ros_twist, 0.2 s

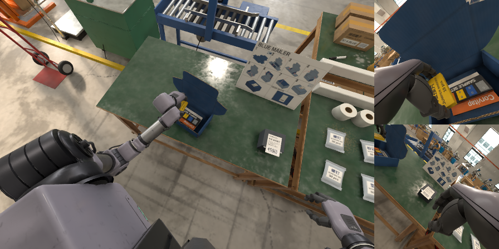R 469 -329 1093, 7 5 -100, 82 57 8, 28, tips 15 25 125, 22 69 125, 5 68 125, -13 69 121, -33 69 109. L 439 360 961, 2 0 -100, -94 -35 -2, 79, tips 15 -1 125, 25 -94 125, 5 -95 125, -15 -92 122, -37 -89 109. Base. Camera 198 42 1696, 25 27 -93, 73 -68 0

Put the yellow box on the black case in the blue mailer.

right_twist: {linear: {x: 0.000, y: 0.000, z: 0.000}, angular: {x: 0.00, y: 0.00, z: 0.00}}
right_gripper: {position: 0.028}
right_thumb: {thumb_x: 0.000, thumb_y: 0.000, thumb_z: 0.000}
right_index: {index_x: 0.000, index_y: 0.000, index_z: 0.000}
right_middle: {middle_x: 0.000, middle_y: 0.000, middle_z: 0.000}
right_ring: {ring_x: 0.000, ring_y: 0.000, ring_z: 0.000}
right_little: {little_x: 0.000, little_y: 0.000, little_z: 0.000}
left_twist: {linear: {x: 0.071, y: -0.132, z: -0.103}, angular: {x: 0.02, y: 0.02, z: -0.53}}
left_gripper: {position: 0.064}
left_thumb: {thumb_x: 0.000, thumb_y: 0.000, thumb_z: 0.000}
left_index: {index_x: 0.000, index_y: 0.000, index_z: 0.000}
left_middle: {middle_x: 0.000, middle_y: 0.000, middle_z: 0.000}
left_ring: {ring_x: 0.000, ring_y: 0.000, ring_z: 0.000}
left_little: {little_x: 0.000, little_y: 0.000, little_z: 0.000}
cmd_vel: {linear: {x: 0.000, y: 0.000}, angular: {z: 0.00}}
